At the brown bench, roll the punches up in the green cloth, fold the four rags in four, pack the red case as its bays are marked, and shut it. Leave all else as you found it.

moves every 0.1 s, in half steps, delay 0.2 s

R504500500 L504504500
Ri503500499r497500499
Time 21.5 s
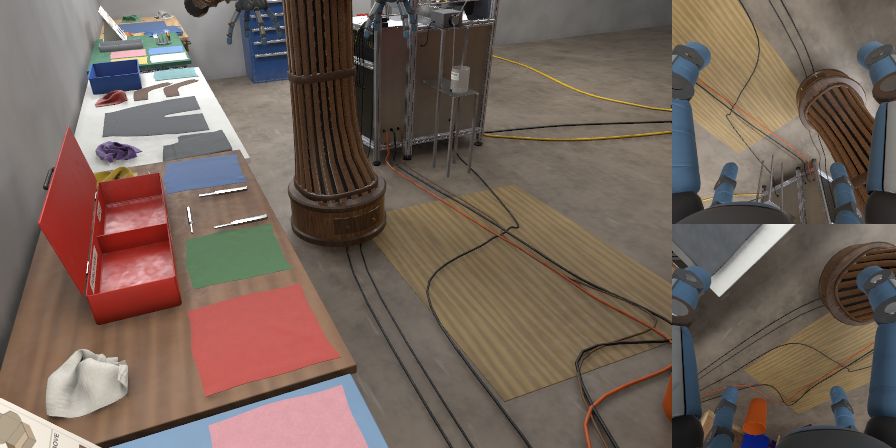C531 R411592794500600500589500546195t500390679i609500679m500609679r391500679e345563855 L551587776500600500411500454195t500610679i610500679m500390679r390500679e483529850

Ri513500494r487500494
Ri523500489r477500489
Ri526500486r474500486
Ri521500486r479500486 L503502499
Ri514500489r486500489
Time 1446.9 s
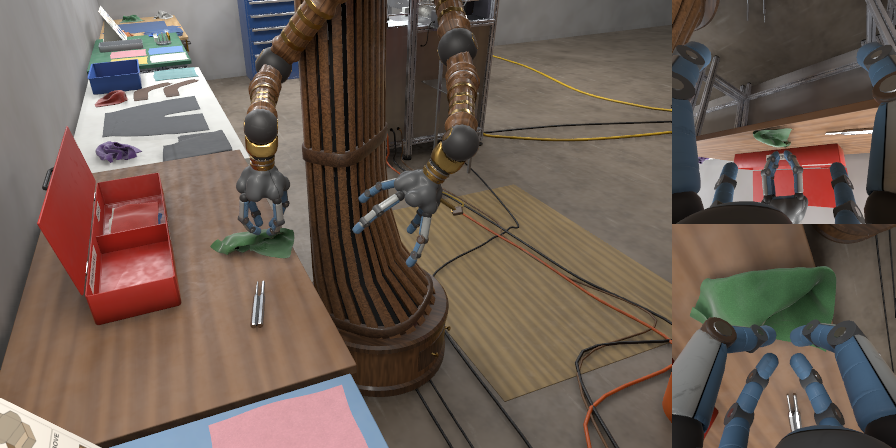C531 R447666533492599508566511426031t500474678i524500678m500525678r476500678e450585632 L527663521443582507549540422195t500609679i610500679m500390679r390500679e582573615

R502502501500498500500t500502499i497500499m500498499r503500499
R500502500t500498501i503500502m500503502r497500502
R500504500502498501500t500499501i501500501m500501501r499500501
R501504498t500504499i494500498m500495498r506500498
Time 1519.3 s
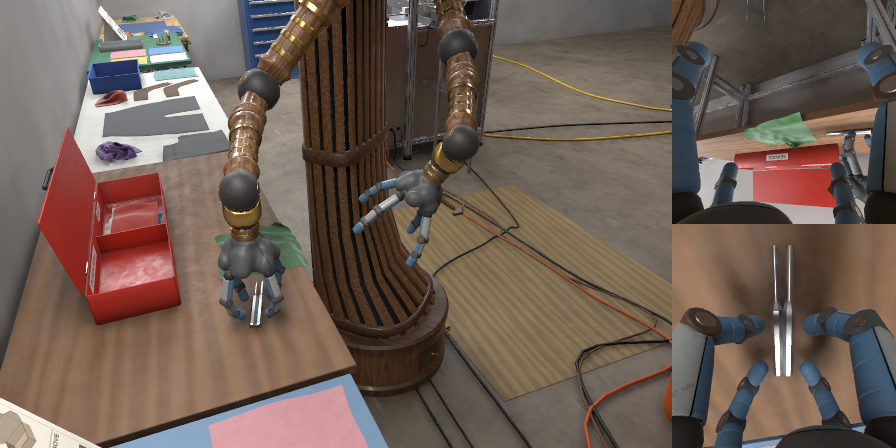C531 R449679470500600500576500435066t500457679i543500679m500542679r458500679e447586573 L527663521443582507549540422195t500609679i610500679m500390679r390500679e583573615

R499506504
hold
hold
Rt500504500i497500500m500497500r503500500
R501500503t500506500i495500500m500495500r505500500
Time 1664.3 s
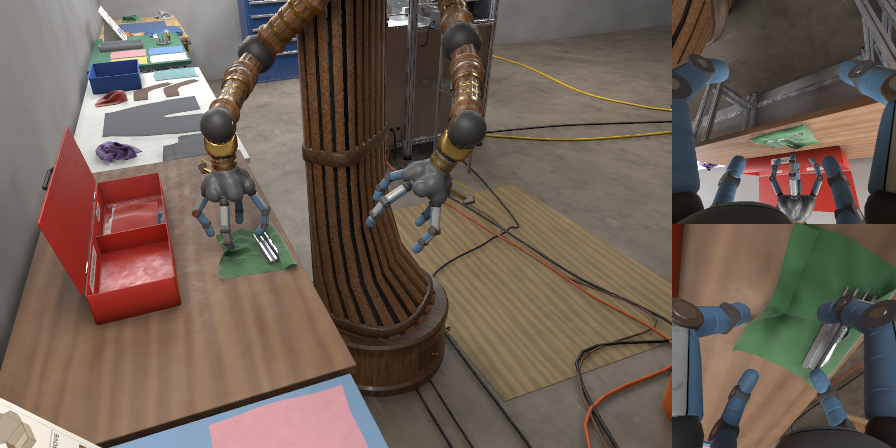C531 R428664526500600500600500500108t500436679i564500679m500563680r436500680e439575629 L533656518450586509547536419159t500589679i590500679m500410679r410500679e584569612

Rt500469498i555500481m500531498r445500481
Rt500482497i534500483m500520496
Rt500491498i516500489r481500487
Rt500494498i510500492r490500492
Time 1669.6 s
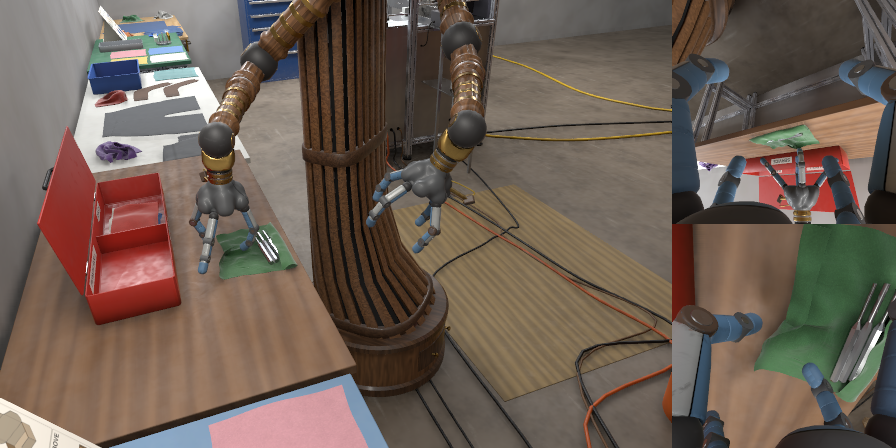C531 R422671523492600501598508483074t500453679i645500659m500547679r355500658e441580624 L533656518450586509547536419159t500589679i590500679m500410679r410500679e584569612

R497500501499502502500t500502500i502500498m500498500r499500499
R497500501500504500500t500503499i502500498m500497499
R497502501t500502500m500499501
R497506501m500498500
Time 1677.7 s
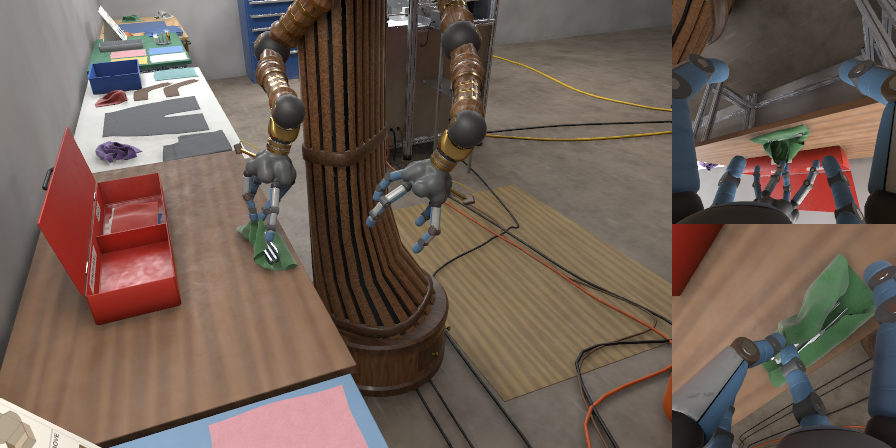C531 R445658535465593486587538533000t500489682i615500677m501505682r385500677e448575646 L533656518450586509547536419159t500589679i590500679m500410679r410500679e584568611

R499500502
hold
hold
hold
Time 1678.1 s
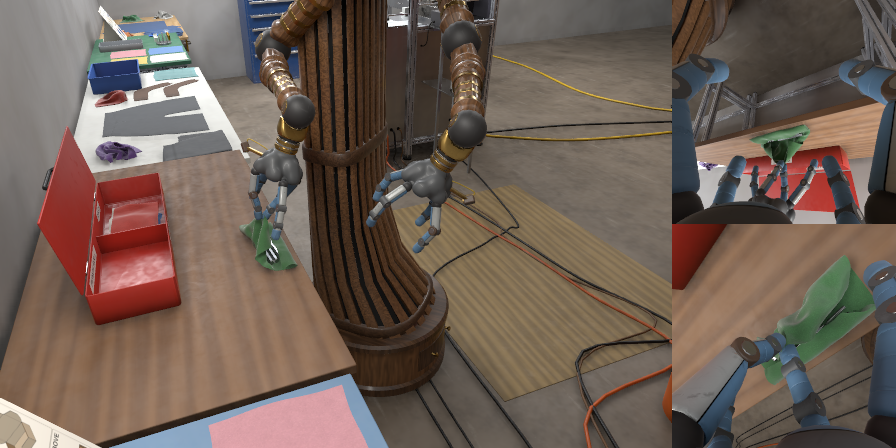C531 R447658536462591484585541535000t500489682i615500677m500505682r385500677e449575647 L533656518450586509547536419159t500589679i590500679m500410679r410500679e584568611

hold
R499498502
hold
R494500500501500496500e504508495
R481500495507502488500e515522493
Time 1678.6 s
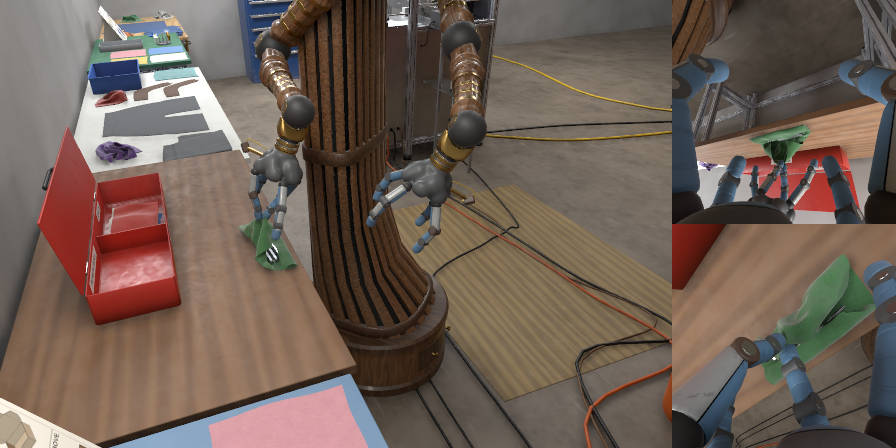C531 R447658536463591484585541534000t500489682i615500677m500505682r385500677e449575647 L533655518450586509547536419159t500589679i590500679m500410679r410500679e584568611

R472500489508502478500e516526485
R469500486510502474500e501516475
R466500487509504476500
R468498488509504476500
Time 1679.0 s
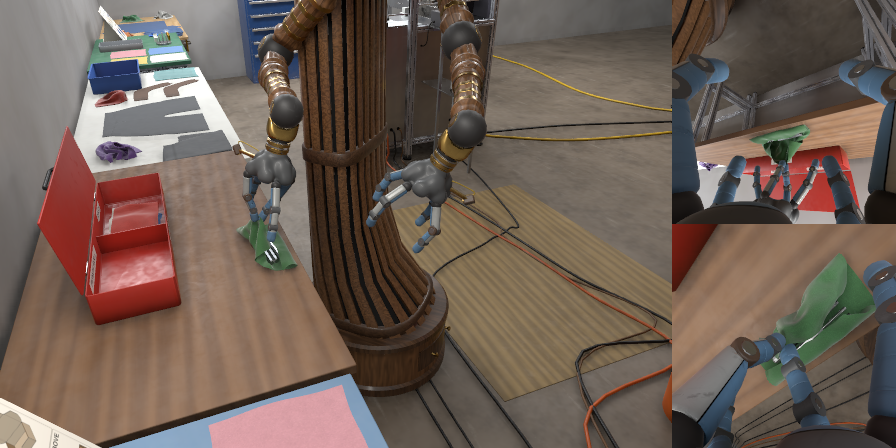C531 R444658534471595488588531535000t500489682i615500677m501505681r385500677e451578645 L533655518450586509547536419159t500589679i590500679m500410679r410500679e584568611

R467500490510502474500
R468506488510500474500
R468510488509500476500
R468512488509500476500
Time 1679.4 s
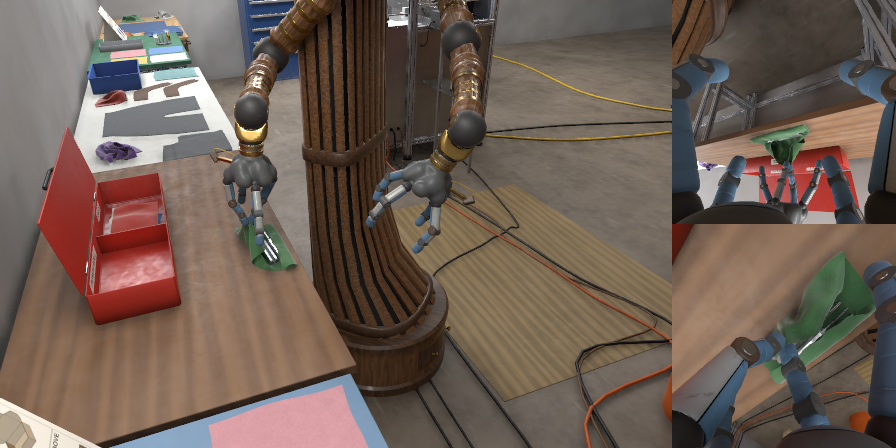C531 R437659532490599496593511535000t500489682i615500677m501505681r385500677e447579638 L533656518450586509547536419159t500589679i590500679m500410679r410500679e584568611

R466514487510500474500
R466514487508500473500
R470514489507500477500
R474516490508500479500
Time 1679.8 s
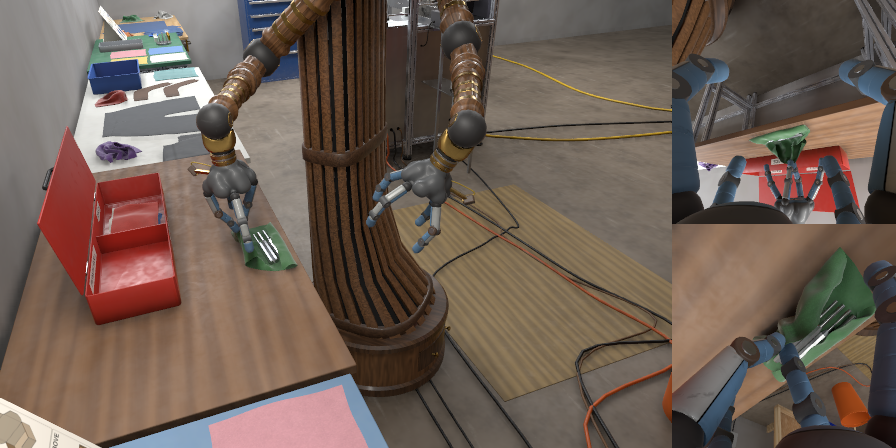C531 R431662529510599504593490535000t500489682i615500677m500504681r385500677e441578628 L533655518450586509547536419159t500589679i590500679m500410679r410500679e584568611

R478520492507500481500
R478522492506500483500
R477522493506500483500
R477522493506500483500
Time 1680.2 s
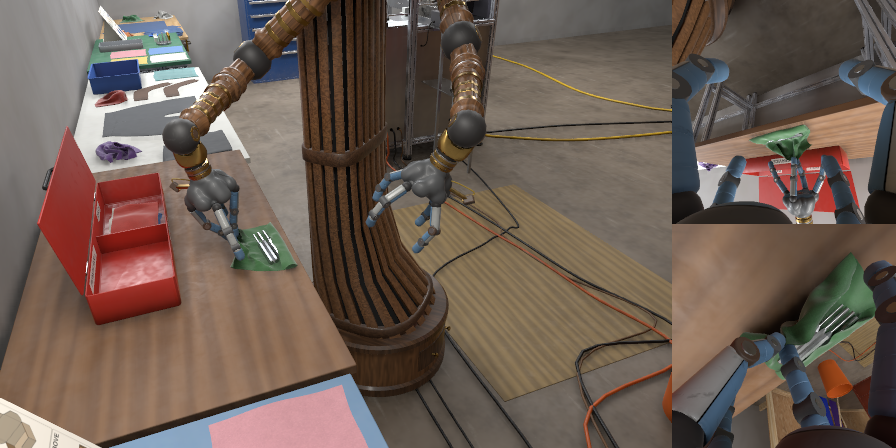C531 R425666526527596510590471534000t500489682i615500677m500504681r385500677e437577617 L533655518450586509547536419159t500589679i590500679m500410679r410500679e584568612

R483518494505500487500
R491508496503500493500
R497500501
hold
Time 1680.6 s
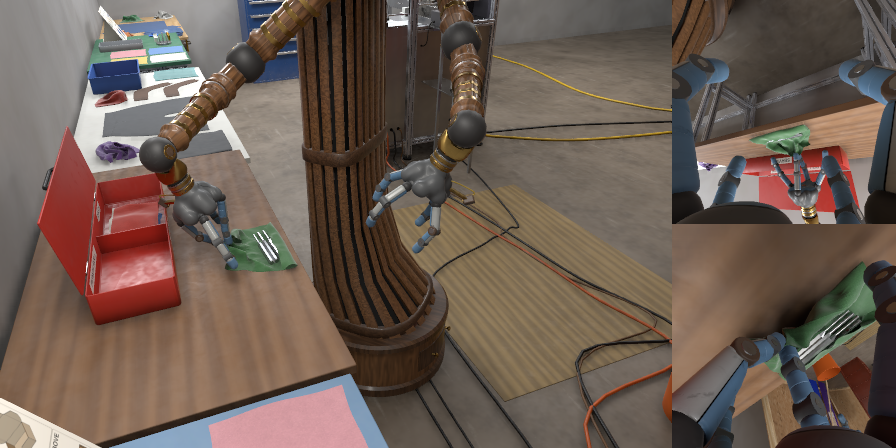C531 R421671524539591515585459532000t500489682i615500677m500504681r385500677e434576606 L532656518450586509547536419159t500589679i590500679m500410679r410500679e584568612

hold
hold
R498506499498502506500
R494512498496500509500
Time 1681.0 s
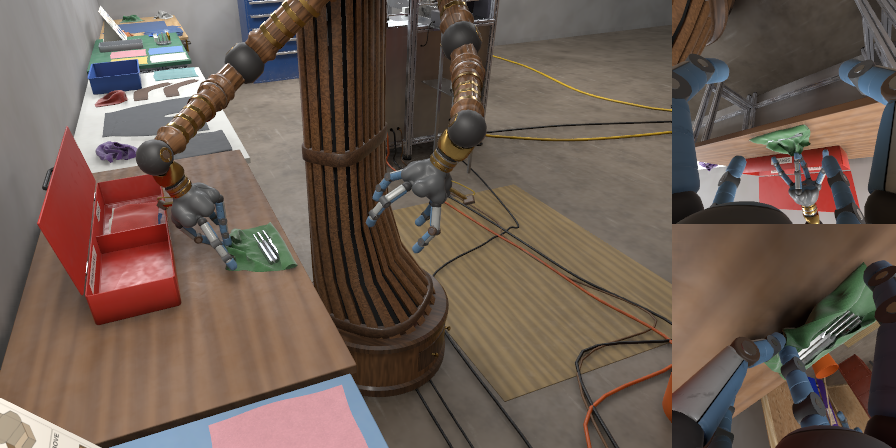C531 R421671524540591515585458532000t500489682i615500677m500504681r385500677e434576605 L533655518450586509547536419159t500589679i590500679m500410679r410500679e584568612

R494514500496500509500
R494514500496500509500
R496514499494500511500
R496514499496500511500
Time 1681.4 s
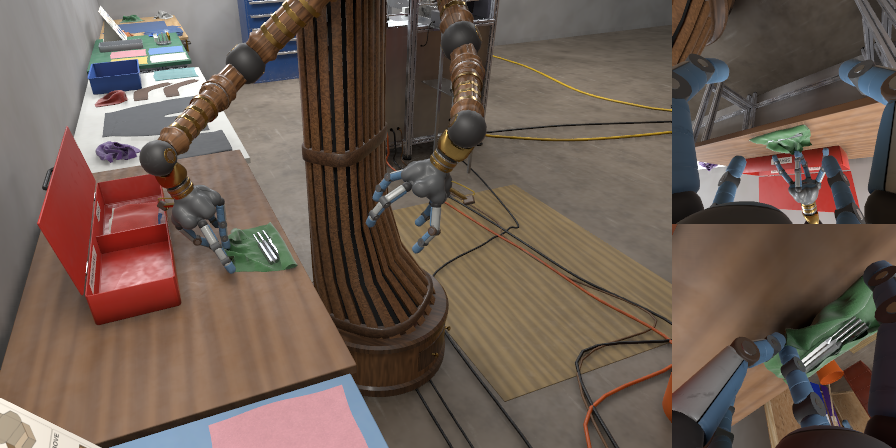C531 R419673524535593513587463532000t500489682i615500677m500504681r385500677e435577606 L533656518450586509547536419159t500589679i590500679m500410679r410500679e584568612

R497514501495500513500
R501514503494500517500e515516518
R503514503493500519500
R503512503494500517500
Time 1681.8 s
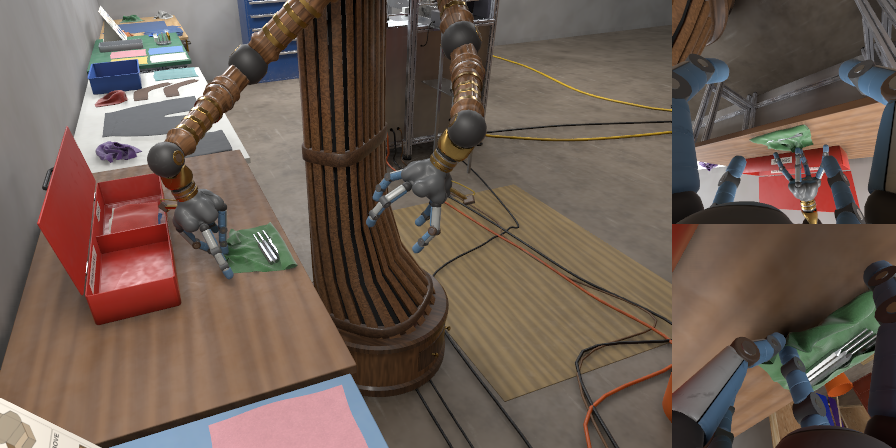C531 R418677523527596510590471533000t500489682i615500677m500504681r385500677e436578609 L533656518450586509547536419159t500589679i590500679m500410679r410500679e584568612

R501506503
R501502503499500504500
hold
hold
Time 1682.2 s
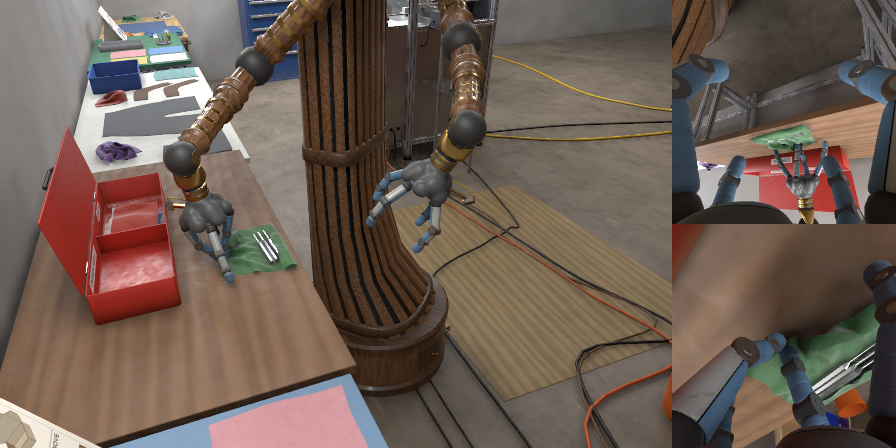C531 R418680523517598506592482534000t500489682i615500677m500505681r385500677e439580614 L533655518450586509547536419159t500589679i590500679m500410679r410500679e584569612

hold
Rt500527483i501500500r499500500
R503498503t500517488i508500496m500478486r492500496
Rt500500494i519500489m500503497r483500491
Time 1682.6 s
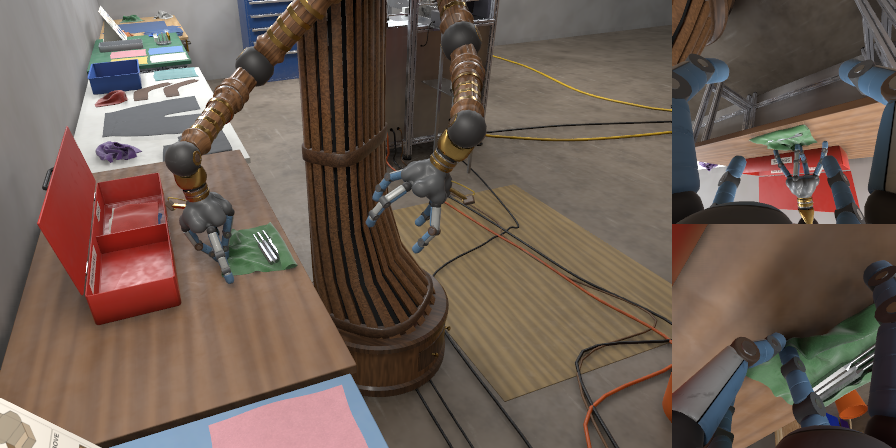C531 R418680523516599506592483534000t500489682i615500677m500505681r385500677e439581614 L533655518450586509547536419159t500589679i590500679m500410679r410500679e584568612

Rt500488497i522500487m500518499r474500484
Rt500485499i520500486m500522498r481500487
Rt500487501i514500489m499520499r486500489
R501498503t500495501m499509500
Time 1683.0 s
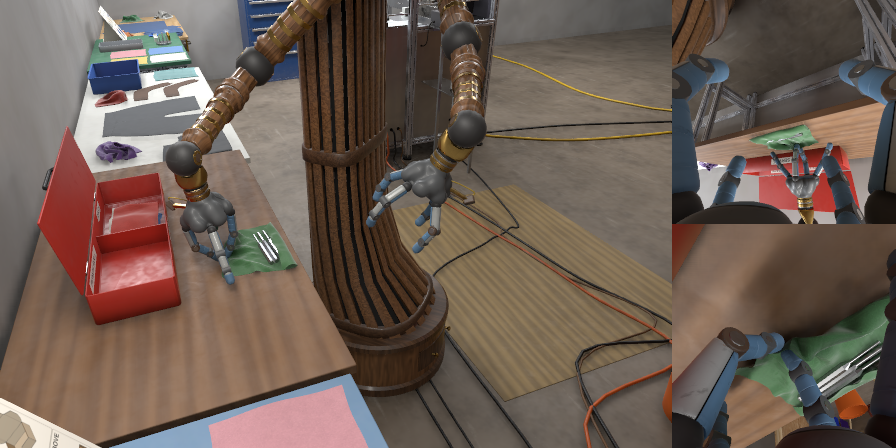C531 R418680523516599506592483534010t500483678i636500666m500512679r363500665e439581614 L533656518450586509547536419159t500589679i590500679m500410679r410500679e584569612

Rt500501500m500502500
Rt500499500m500501500r499500499
R501498503499508504500
R503498503499520508500t500499500
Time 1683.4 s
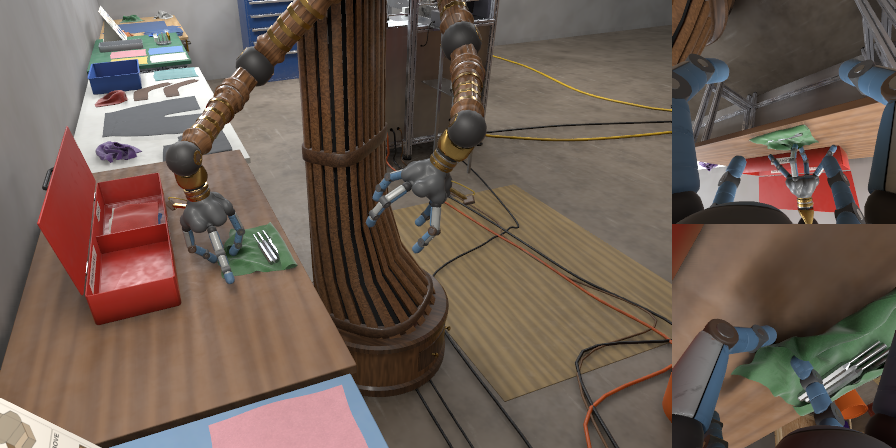C531 R419680523516599506592483534031t500475679i646500658m500526679r354500658e439581614 L533655518450586509547536419159t500589679i590500679m500410679r410500679e584569612

R507498505498526512500t500498500m500503500
R507498503498526512500t500499500m500501500
R507496505500526513500t500496500m500504500
R507498505500528513500t500499500m500501500
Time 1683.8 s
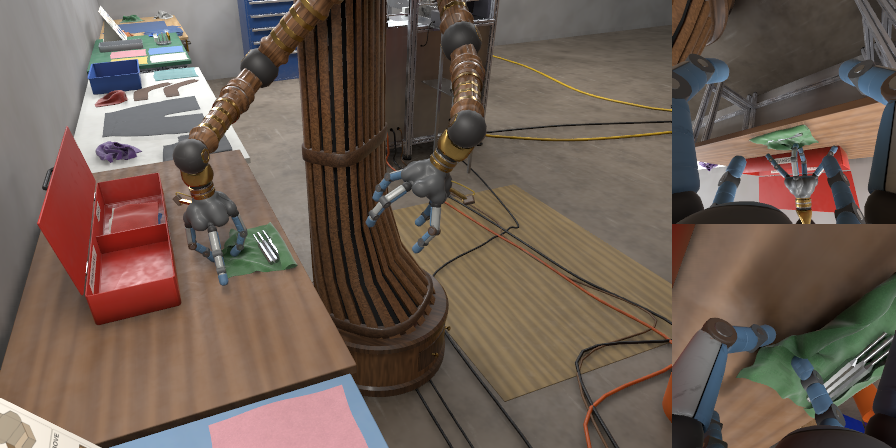C531 R419680523510599503597490521035t500473679i646500657m500527679r354500658e442583617 L533656518450586509547536419159t500589679i590500679m500410679r410500679e584569612

R507500505500528513500t500496500m500505500
R505498504498526512500t500499500m500501500
R505498504497526514500t500495500m500505500
R507498505499526515500e529524502
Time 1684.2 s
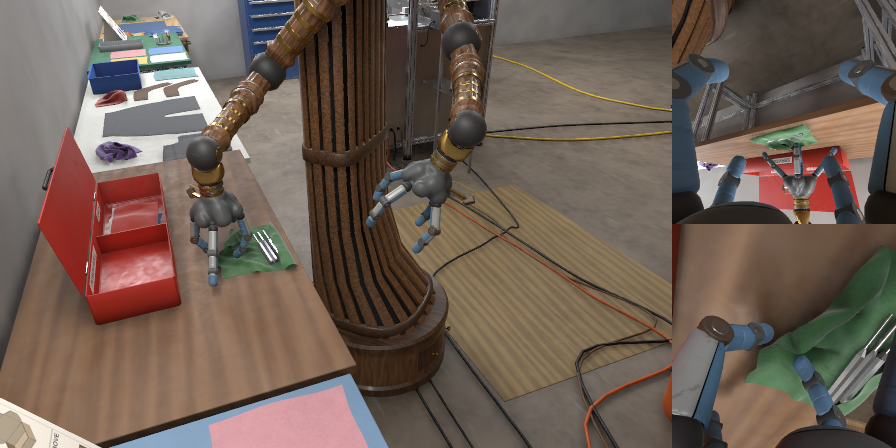C531 R420680524501600501600499500042t500469679i646500657m500531679r354500658e447586621 L533656518450586509547536419159t500589679i590500679m500410679r410500679e584568612

R505498504500520511500
hold
hold
hold
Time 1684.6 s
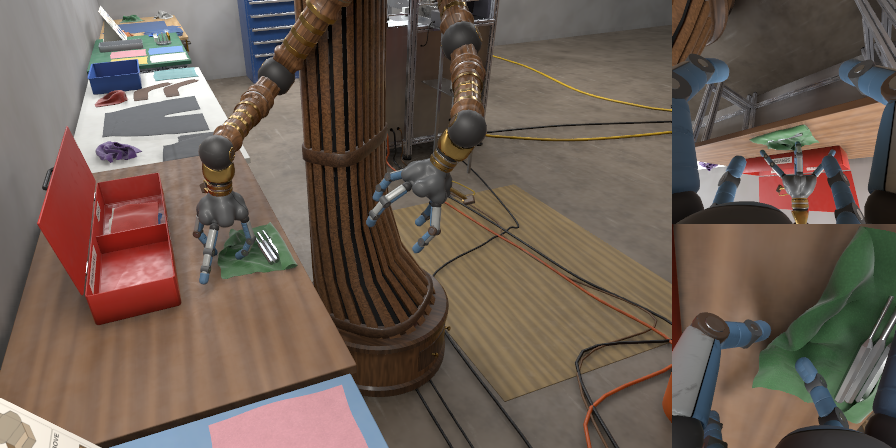C531 R421680524493600501598507483049t500465679i646500657m500534679r354500658e452590623 L533655518450586509547536419159t500589679i590500679m500410679r410500679e584569612

R498498510t500501500
R497498520499498497500t500504498i498500502m500495498r502500502
R497498525499496497500t500502500i500500501m500498500r499500500
R498498523501496498500t500503499i499500501m500497499r501500500
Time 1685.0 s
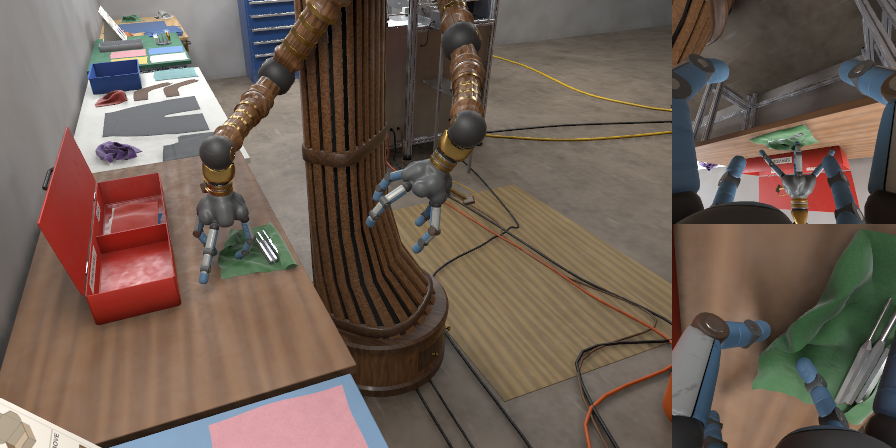C531 R421680525493600501598507483049t500466679i646500657m500534679r354500658e453590623 L533656518450586509547536419159t500589679i590500679m500410679r410500679e584568611

R499498521501496498500t500508497i497500503m500489496r503500502
R497500520t500503501i500500499m500497501r499500499
R493500519t500501500i502500498m500498500r497500497
R491500518t500497502i503500497m500504503r494500495
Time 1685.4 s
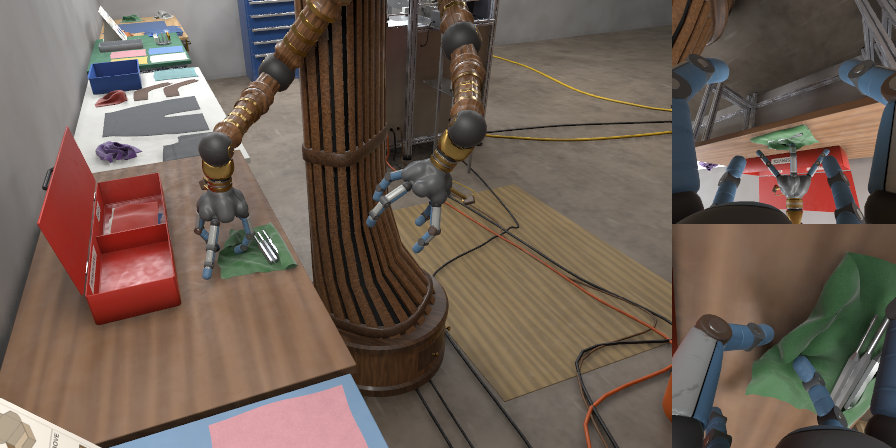C531 R420680530494600501599506486035t500473676i643500660m500527676r360500663e452589627 L533656518450586509547536419159t500589679i590500679m500410679r410500679e584568612

R492502516t500501500m500499500
R492502516t500506498i496500504m500493497r499500499
R494502517t500500501i501500500m500501500r498500498
R494502517t500503499i498500502m500495498r500500499
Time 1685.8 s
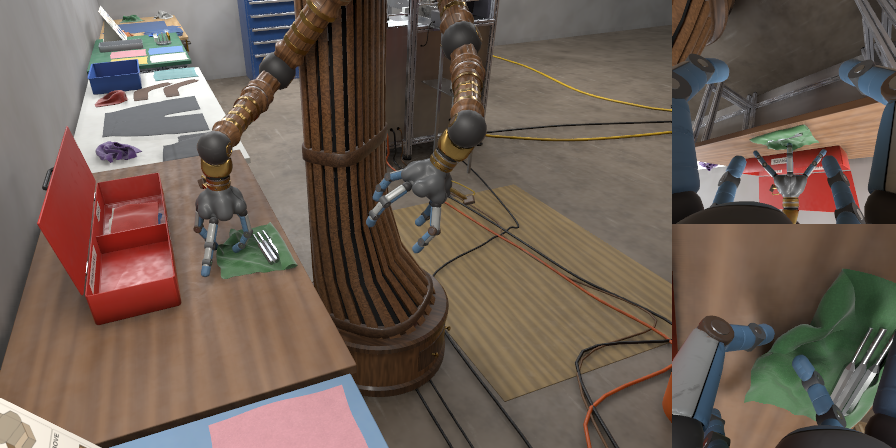C531 R418680533494600501599506486036t500472678i646500658m500528678r356500659e453588630 L533655518450586509547536419159t500589679i590500679m500410679r410500679e584568611

R496500516t500499501i502500498m500503502r498500498
R496500516t500502499i501500499m500498500r499500499
R497500514t500507497i498500501m500491496r504500504
R499500515t500499500i502500498m500501500r499500500
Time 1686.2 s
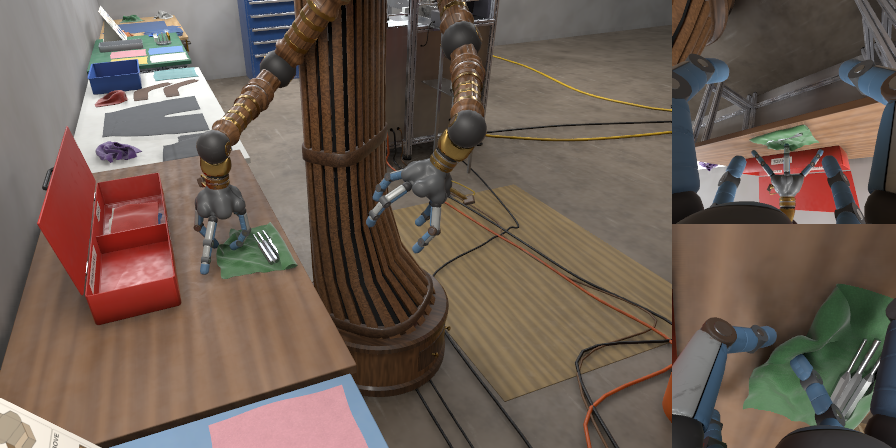C531 R417681536494600501599506486031t500474678i644500659m500525677r355500658e453587632 L533656518450586509547536419159t500589679i590500679m500410679r410500679e584568611

R499498515t500503499i501500499m500496498r503500502
R500498513t500496503i506500495m500506504r498500498
R499498508t500500501i504500496m500500501r499500499
Rt500504498i499500500m500494497r499500499
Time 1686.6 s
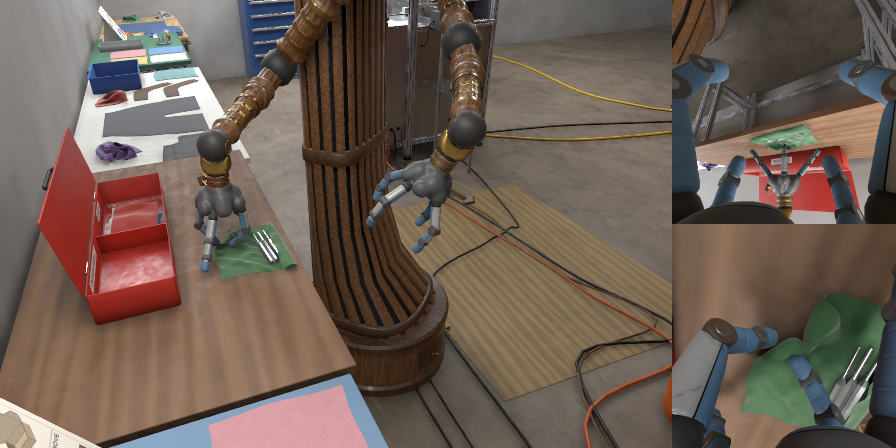C531 R417681539494600501599506486025t500477677i641500662m500522676r358500662e453587634 L533656518450586509547536419159t500589679i590500679m500410679r410500679e584568611

Rt500498501i504500496m500502501r495500496
Ri503500497
Ri503500497m500506503r495500496
Ri503500497r496500496
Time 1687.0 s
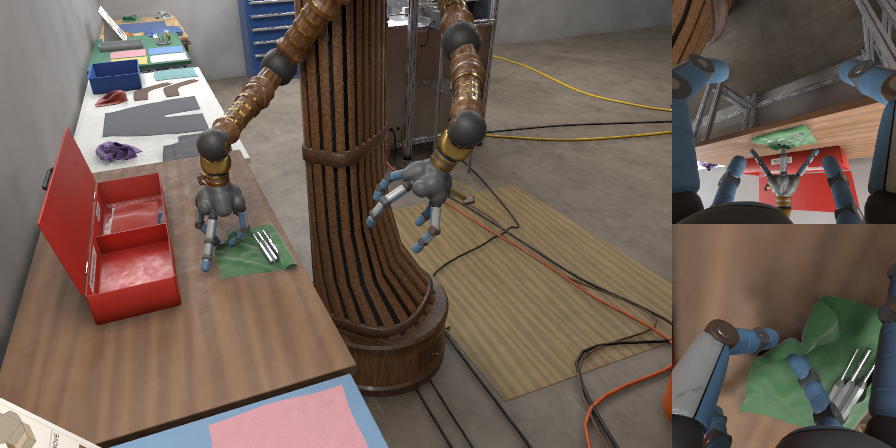C531 R417681539494600501599506486022t500478677i639500664m500520676r360500663e454586635 L533656518450586509547536419159t500589679i590500679m500410679r410500679e584568611

Ri503500497r498500498
hold
Ri505500496
Rt500499500m500501501
R508496495i505500496
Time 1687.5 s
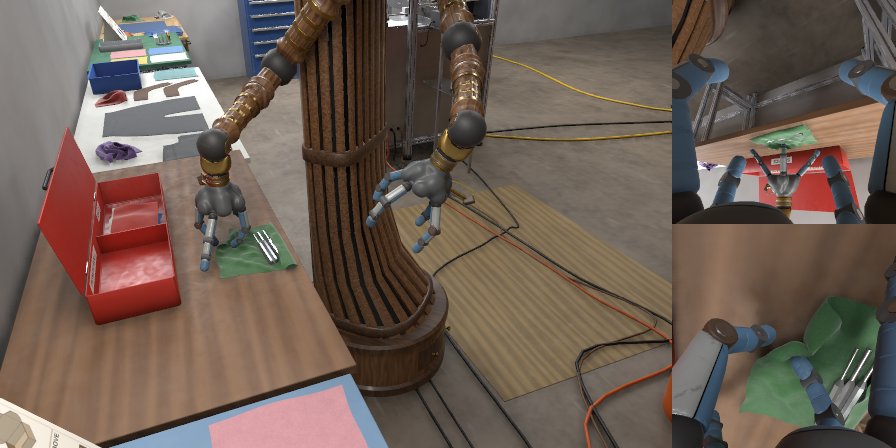C531 R417681539494600501599506486032t500474679i637500665m500526678r355500658e454586635 L533655518450586509547536419159t500589679i590500679m500410679r410500679e584568611

R518494487t500499500i505500496m500502500
R522492482i504500496
R522492482e506510485
R513494477i504500496
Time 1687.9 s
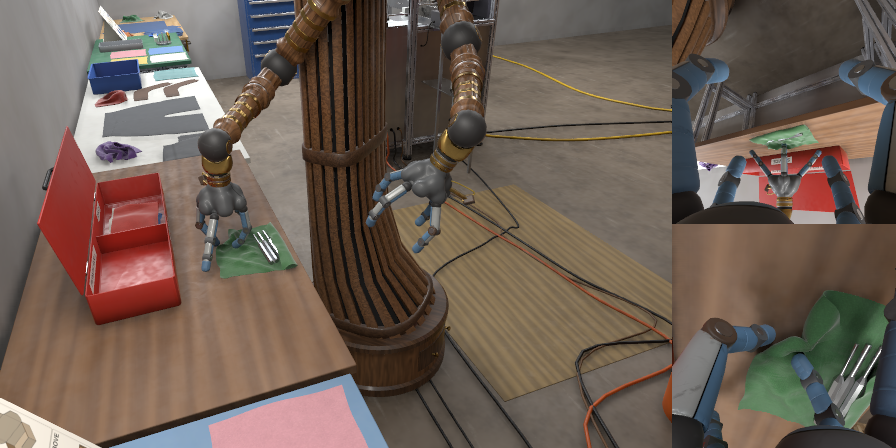C531 R418680538494600501599506486034t500473679i642500661m500527679r354500658e454587634 L533655518450586509547536419159t500589679i590500679m500410679r410500679e584568611

R500496470
R492498465
R492500465
R496500477
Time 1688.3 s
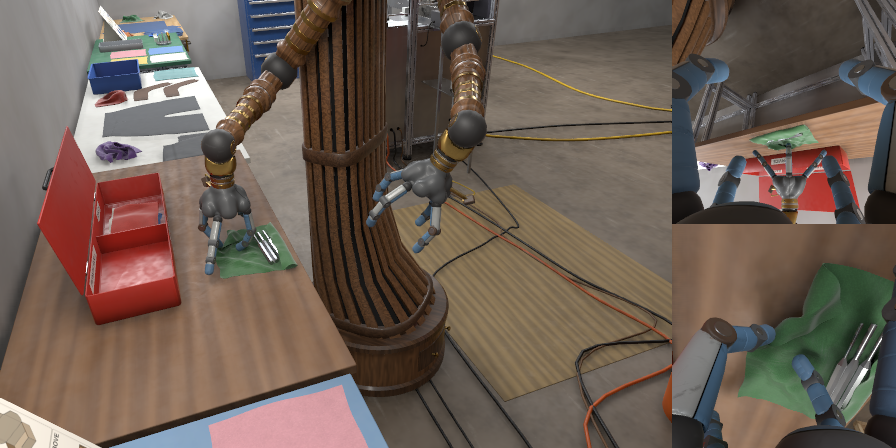C531 R421679532494600501599506486036t500473679i642500661m500528679r354500658e453588630 L533655518450586509547536419159t500589679i590500679m500410679r410500679e584568611

R498498493
hold
hold
hold
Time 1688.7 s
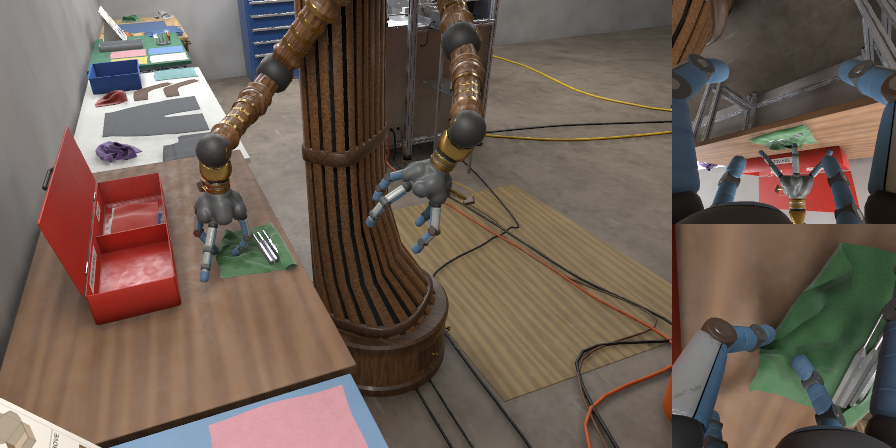C531 R420679527495600501599506486036t500473679i643500661m500528679r354500658e451589625 L532656518450586509547536419159t500589679i590500679m500410679r410500679e584568611

hold
R497498503t500497500m500502500
R494498504499502504500
R493498506500504504500t500496500m500504500
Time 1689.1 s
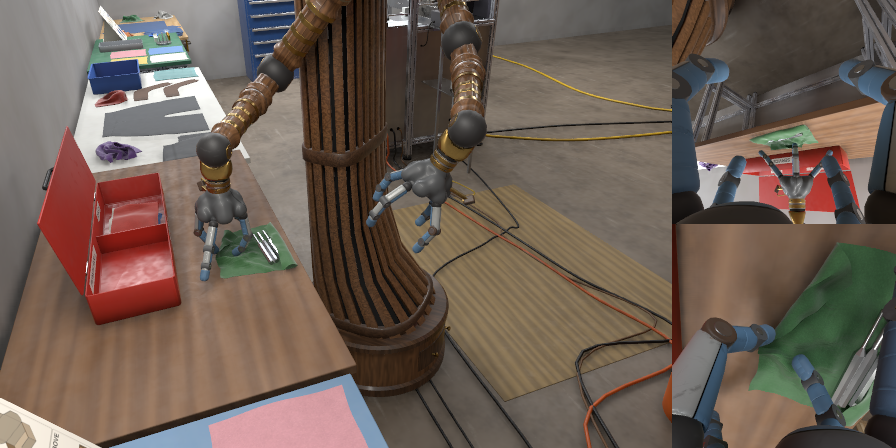C531 R420679527494600501599506486036t500473679i643500661m500528679r354500658e452589625 L533656518450586509547536419159t500589679i590500679m500410679r410500679e584568611

R498498506500504504500
R496498505500502504500t500496500m500505500
R495498507500504504500
R495498513500508504500
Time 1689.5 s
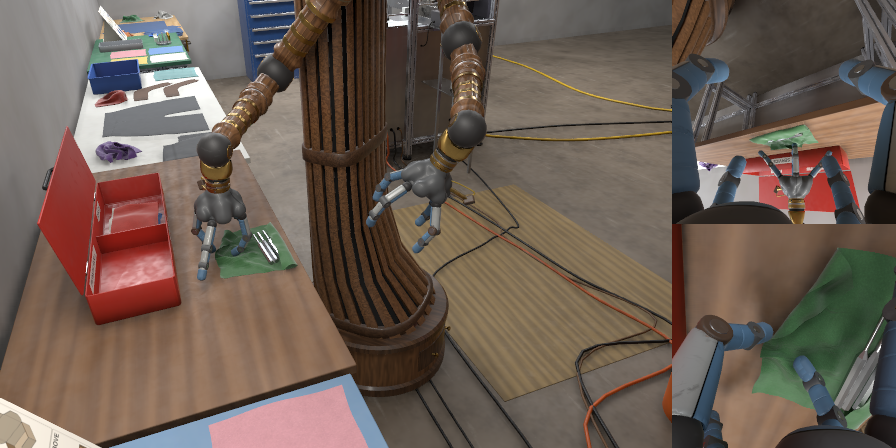C531 R418679527492600501598508485042t500469679i643500661m500531679r354500658e452589626 L533655518450586509547536419159t500589679i590500679m500410679r410500679e584568611

R497500520500510504500t500498500
R495500526501512503500t500499500m500501500
R495500526501512503500
R495502524501512503500
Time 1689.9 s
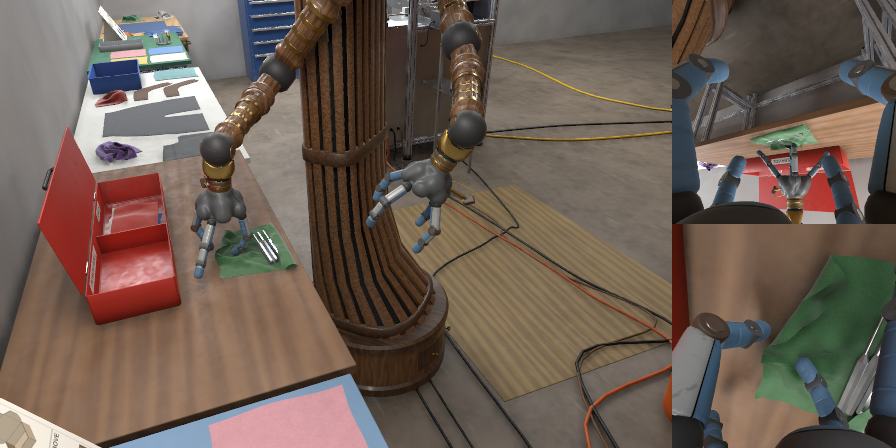C531 R417679530488599502597512479050t500465679i643500661m500535679r354500658e453589627 L533656518450586509547536419159t500589679i590500679m500410679r410500679e584568611

R495502524501510503500t500501500
R494506517501506503500
R490508509t500502500i503500497m500498500
R492506505t500503499m500496499r501500501
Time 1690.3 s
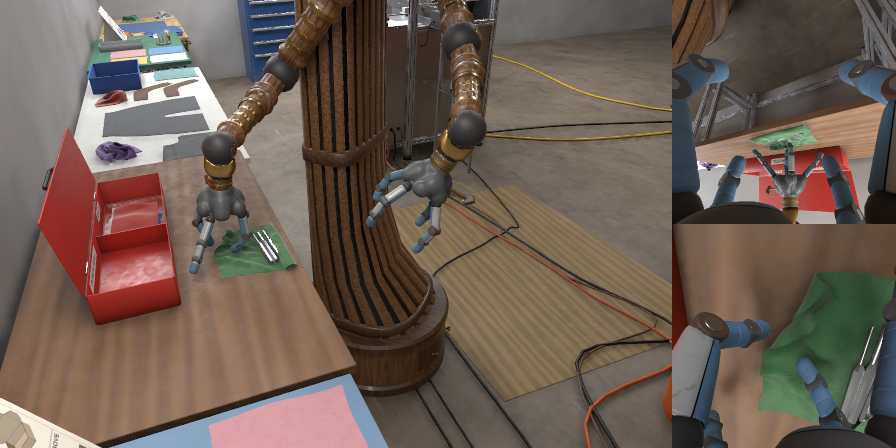C531 R416680535487599504595514471051t500465679i643500661m500535679r354500658e456590630 L533656518450586509547536419159t500589679i590500679m500410679r410500679e584568611

R492502505t500507497i500500499m500490497r506500505
R492502505t500513494i498500502m500482492r508500506e504504495
R490500505t500512495i494500504m500482492r508500506
R492498504t500513494i494500504m500482491r508500506
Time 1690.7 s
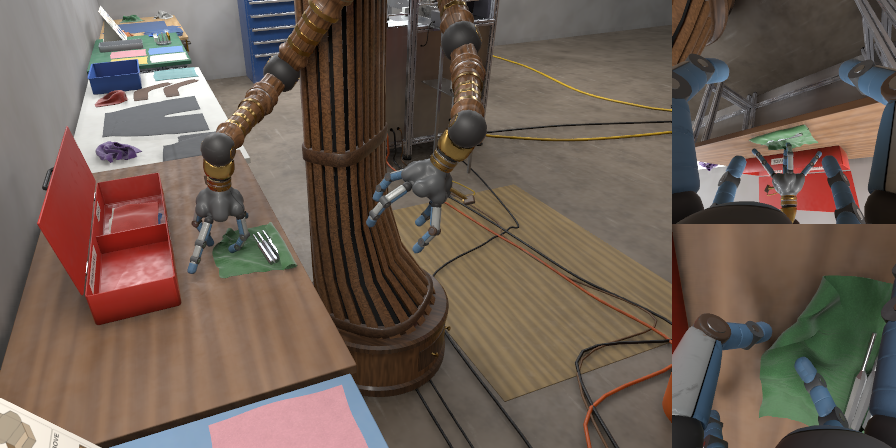C531 R415681536486599504594514470043t500469678i641500662m500532678r356500659e456590630 L533656518450586509547536419159t500589679i590500679m500410679r410500679e584568611

R494498504t500492505i509500492m500511507r492500494
R494500504t500489506m500514509
R493498506t500495503i512500490m500507505r495500496
R494498504t500499502i508500493m500503503r497500497
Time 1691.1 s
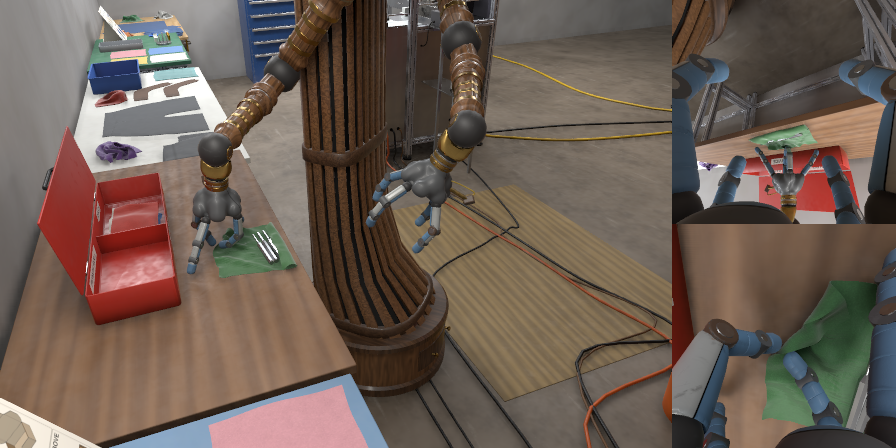C531 R413681536486599504594514470013t500481673i632500669m500514671r362500665e456590630 L533656518450586509547536419159t500589679i590500679m500410679r410500679e584568611

R494500504t500503500m500498500r499500499
Rt500509497i503500498m500489495r503500503
Rt500501499i504500496m500499500r499500499
R499498502t500505498i501500499m500493497r503500502
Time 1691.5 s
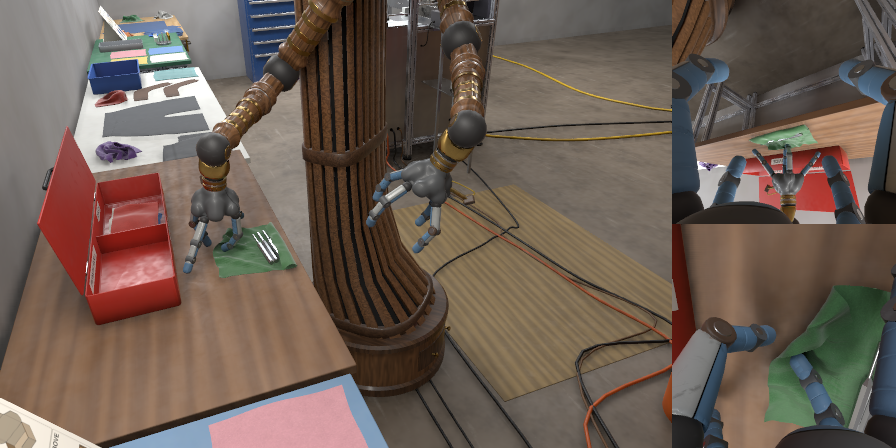C531 R412681537486599504594514470030t500474678i642500661m500524678r355500658e455590630 L533656518450586509547536419159t500589679i590500679m500410679r410500679e584568611

Rt500496503i503500497m500507504r497500497
Rt500500501i500500499m500500501r499500499
Rt500497502i502500498m500506503r497500498
Rt500498501
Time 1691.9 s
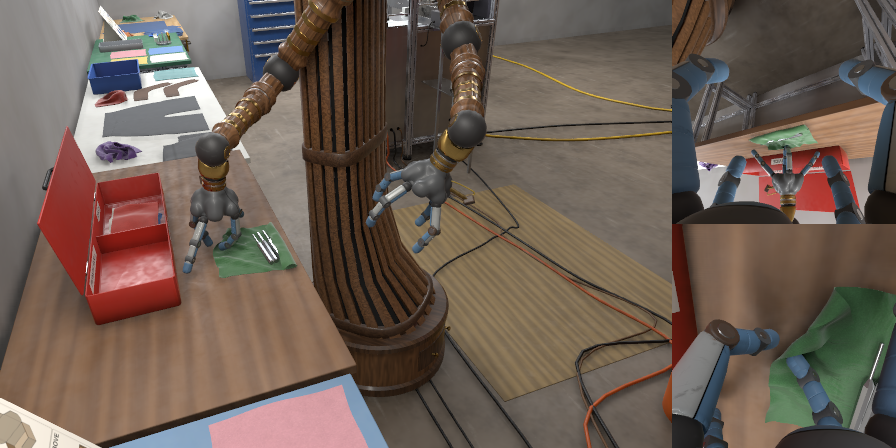C531 R411681537486599504594514470020t500479677i644500659m500518676r357500660e455590630 L533656518450586509547536419159t500589679i590500679m500410679r410500679e584568611

hold
Rm500503501
R499500502499500497500t500501500m500502501
R499502502497500490500t500501500
R497502503495500485500m500501500
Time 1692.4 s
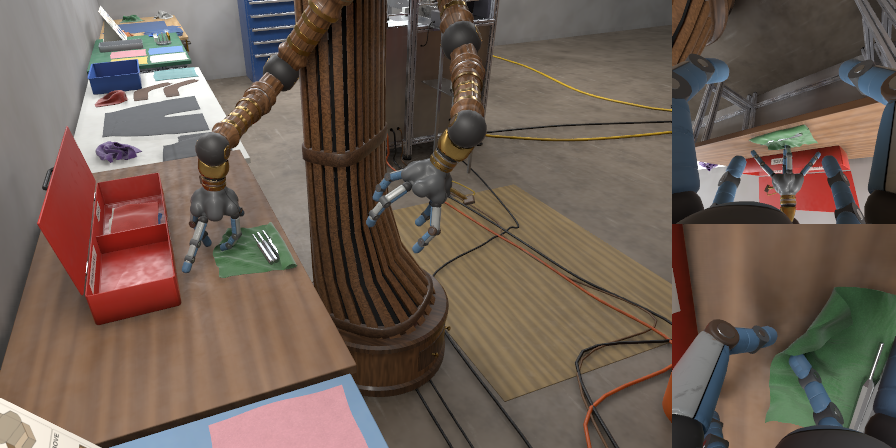C531 R411681537486599504594514470028t500475679i646500657m500523678r354500658e455590630 L533656518450586509547536419159t500589679i590500679m500410679r410500679e584568611

R497502503493500485500t500504498i497500503m500496498r502500501
R497500503496500488500t500501500i500500501m500501501r500500499
Rt500503499i498500502m500497499r502500501
R499498502499500497500t500505497i494500505m500493496r505500504
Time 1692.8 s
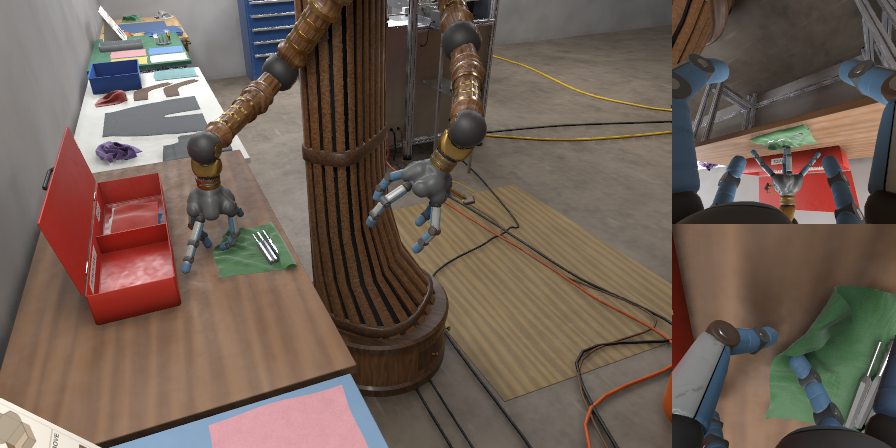C531 R411682537495600501595505470025t500477678i646500657m500522677r355500658e455589630 L533656518450586509547536419159t500589679i590500679m500410679r410500679e584568611

Rt500499501i501500499m500501502r498500499
Rm500504503r497500498
Ri505500496
Rt500501501i504500497m500499501
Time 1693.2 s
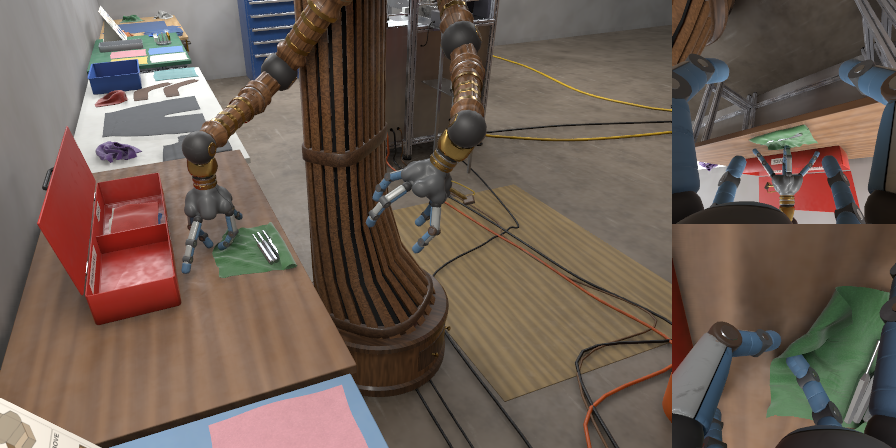C531 R411682537499600500595502470017t500481677i640500663m500518676r357500660e454589630 L533656518450586509547536419159t500589679i590500679m500410679r410500679e584568611

R501500503t500505500m500496501
Rt500506500
Rt500506499m500495500
Rt500506500m500495500
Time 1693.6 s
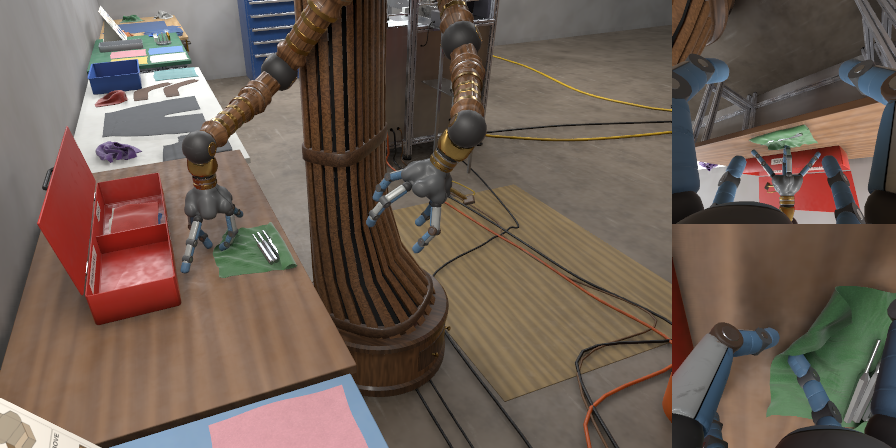C531 R411681537499600500595502470020t500480679i645500659m500519679r354500657e454589630 L533656518450586509547536419159t500589679i590500679m500410679r410500679e584568611

Rt500505500m500495500
Rt500505500m500496500
Rt500505500m500496501
Rt500505500m500496501
